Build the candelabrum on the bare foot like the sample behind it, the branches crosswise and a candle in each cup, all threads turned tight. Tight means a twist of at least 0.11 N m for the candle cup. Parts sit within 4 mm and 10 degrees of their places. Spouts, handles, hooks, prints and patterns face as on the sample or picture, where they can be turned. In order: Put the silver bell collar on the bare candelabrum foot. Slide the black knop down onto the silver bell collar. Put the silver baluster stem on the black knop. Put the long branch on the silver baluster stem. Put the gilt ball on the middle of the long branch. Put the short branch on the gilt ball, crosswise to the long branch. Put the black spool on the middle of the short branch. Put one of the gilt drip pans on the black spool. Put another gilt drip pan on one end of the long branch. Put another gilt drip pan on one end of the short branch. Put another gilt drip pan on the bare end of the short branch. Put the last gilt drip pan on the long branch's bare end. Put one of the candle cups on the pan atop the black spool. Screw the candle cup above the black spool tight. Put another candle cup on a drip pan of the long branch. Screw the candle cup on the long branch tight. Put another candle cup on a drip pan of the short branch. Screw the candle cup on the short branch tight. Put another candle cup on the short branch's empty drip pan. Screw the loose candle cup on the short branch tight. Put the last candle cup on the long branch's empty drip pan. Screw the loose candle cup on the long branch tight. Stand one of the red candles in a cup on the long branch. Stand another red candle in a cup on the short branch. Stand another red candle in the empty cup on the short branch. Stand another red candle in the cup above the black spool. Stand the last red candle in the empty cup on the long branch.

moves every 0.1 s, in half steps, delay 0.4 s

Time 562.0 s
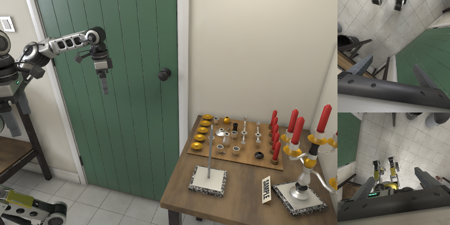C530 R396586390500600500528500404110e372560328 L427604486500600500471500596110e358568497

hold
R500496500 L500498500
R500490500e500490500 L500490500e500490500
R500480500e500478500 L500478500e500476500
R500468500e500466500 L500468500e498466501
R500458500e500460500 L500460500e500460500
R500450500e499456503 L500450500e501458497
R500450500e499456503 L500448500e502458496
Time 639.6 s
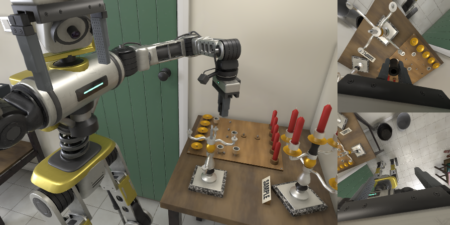C530 R464533338501600500455500411110e404507310 L539603424500600501480500598022e523562490

L488504481
hold
hold
L500502500
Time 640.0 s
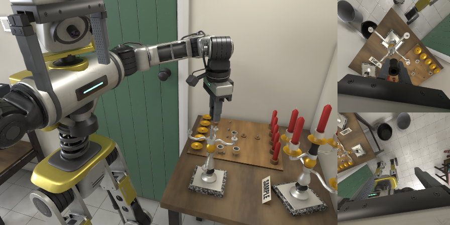C530 R464533338501600500455500411110e404507310 L531600411500600501480499598022e527561481

hold
L500500500
hold
hold
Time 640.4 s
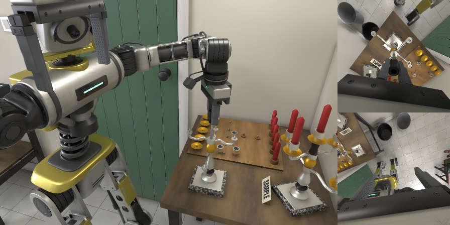C530 R464533338501600500454500411110e404507310 L530600409500600500480500598022e528561479

L500506500
L498514501
L498522501
L498524501
L500526500
L500524500
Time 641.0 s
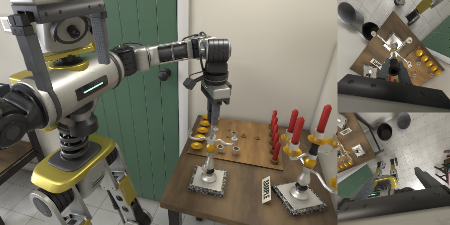C530 R464533338501600500454500411110e404507310 L530601409500600500480500598022e528561479

L500514500
hold
hold
L500516500
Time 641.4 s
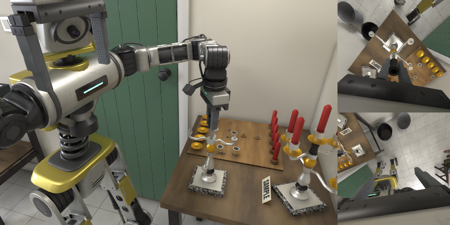C530 R464533338501600500455500411110e404507310 L529606409500600500480500598022e528563480

L500530500
L500534500
L500530500
L500524500
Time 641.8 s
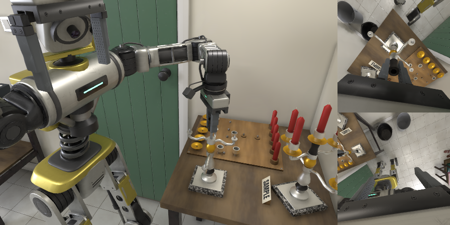C530 R464533338501600500454500411110e404507310 L529608409500600500480500598022e528564480

L500518500499500498514
L500510500
hold
hold
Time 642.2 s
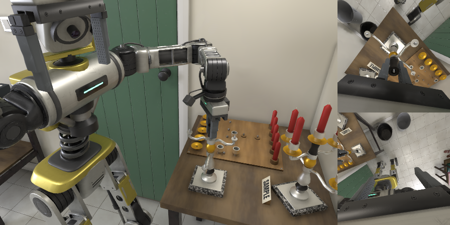C530 R464533338501600500455500411110e404507310 L529614409500600500480500598022e527567481

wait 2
L500478500
L500456500500498500500
L499434503499496503500
L496426509500492504500
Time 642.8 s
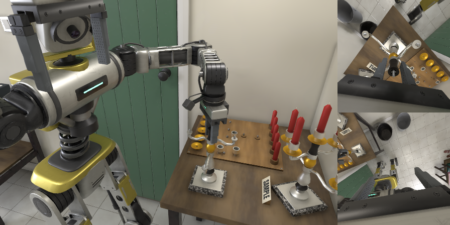C530 R464533338501600500454500411110e404507310 L529617409500600500480500598036e527568481

L494438525500488504500
L490464544499486506509
L485500563497484507500
L480532578498478508512
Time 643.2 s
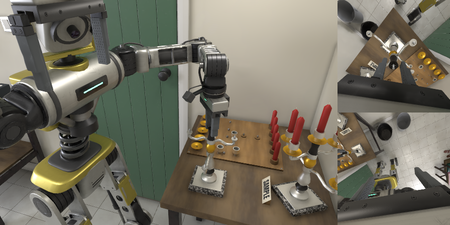C530 R464533338501600500454500411110e404507310 L529608409500600500478500598036e527565481

L480562585496474509500
L480580585495470510504
L481590580495470510500
L485596571495470510500
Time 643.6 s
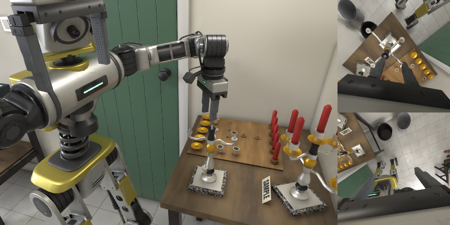C530 R464533338501600500455500411110e404507310 L527600418496600498468501595045e524563489

L489602563495468510500
L492604559494470509500
L498602553493474507500
L503596543493476507500
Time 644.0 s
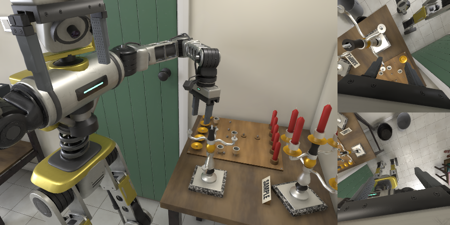C530 R464533338501600500455500411110e404507310 L523616436490599493449501586061e510567509

L506576529496482505500
L506554517497488502500
L506534510498494501500
L504522507500496500500
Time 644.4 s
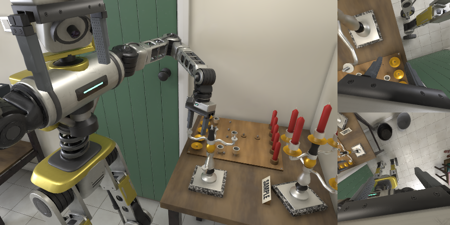C530 R464533338501600500454500411110e404507310 L521641450485598485430500571061e496568520

hold
L502502499
hold
hold
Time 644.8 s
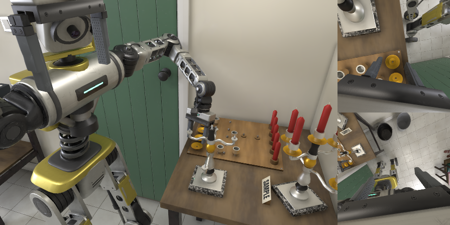C530 R464533338501600500454500411110e404507310 L522651454484597481425500566061e496568520

L500500500
hold
hold
L500512500
L501524502
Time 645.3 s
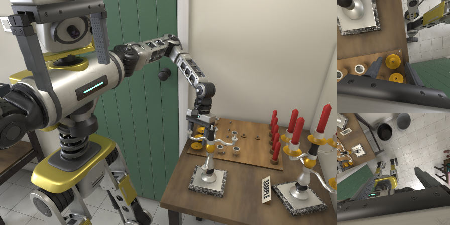C530 R464533338501600500455500411110e404507310 L523653454484597481424500565061e497569519

L501530502
L500528500
L500524500
L500518500
hold
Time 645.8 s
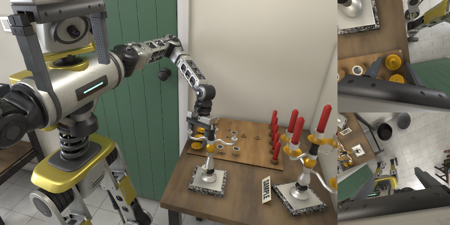C530 R464533338501600500455500411110e404507310 L523656454484597481424500565061e497570519

hold
hold
L500500500500500500480
hold
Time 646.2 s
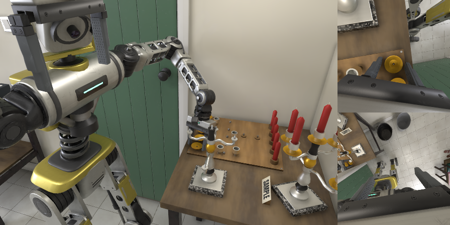C530 R464533338501600500455500411110e404507310 L523661454484597481424500565061e499571518

hold
hold
hold
L500500500500500500494
hold
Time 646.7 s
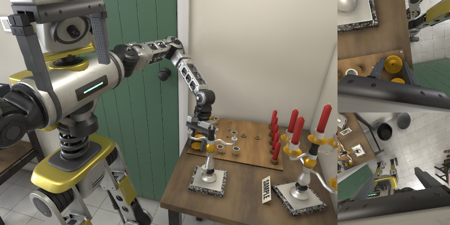C530 R464533338501600500455500411110e404507310 L523661454484597481424500565047e499571518

hold
L499482498
L500462496
L498438482500498500500
L496422470
L497406457500496500500
L499396449498492501500
L502392442498492501500
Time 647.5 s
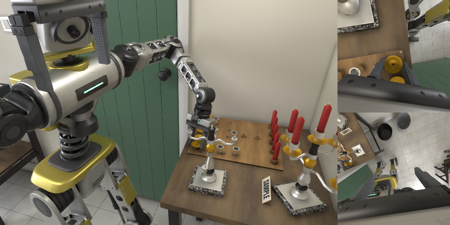C530 R464533338501600500454500411110e404507310 L523657453484597481424500565046e498570518

Re500502500 L504394439501494502500e540496470
L508398434501494502500e555492459
L514402431500492500500
L517410428498492501500
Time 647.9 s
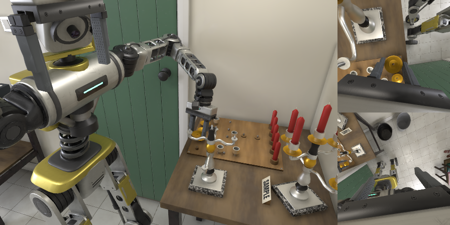C530 R464533338501600500454500411110e404507310 L522637445485597480422501562046e498568518

L518422430500494500500
L517444440500496500500
L514466454
L509482469
